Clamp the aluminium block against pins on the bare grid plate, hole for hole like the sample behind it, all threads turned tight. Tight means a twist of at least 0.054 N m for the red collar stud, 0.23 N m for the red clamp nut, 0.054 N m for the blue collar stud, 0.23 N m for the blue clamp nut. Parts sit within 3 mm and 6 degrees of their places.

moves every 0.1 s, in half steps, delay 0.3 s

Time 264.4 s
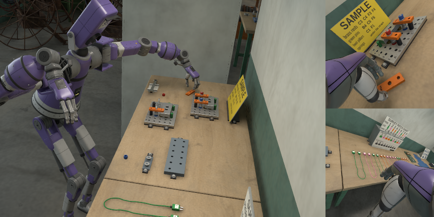C529 R423657521500600500563500422096t515488623i521606624m504606625r487607622e345651535 L568725750500600499418500557038t515480624i524427625m507427625r490460566e483658744

L499510489
L496520480
L495528482
L498530487
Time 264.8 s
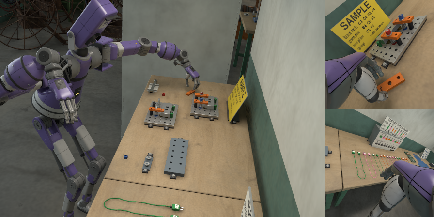C529 R423657521500600500563500422096t515488623i521606624m504606625r487607622e345651535 L568725750500600500418500557038t515480624i524427625m507427625r490460566e482658744

L501524493
L501516499
L499510501
hold
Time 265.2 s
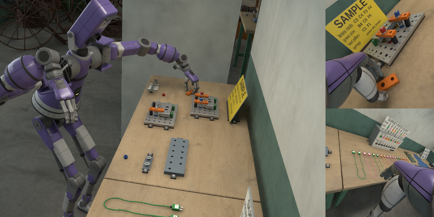C529 R423657521500600500563500422096t515488623i521606624m504606625r487607622e345651535 L567731746500600500418500557038t515480624i524427625m507427625r490460566e482660745

L500500500
hold
Lt500497500i500503500m500502500
Lt500495500i500505500m500504500
Lt500495500i500505500m500504500
Lt500495500i500505500m500504500
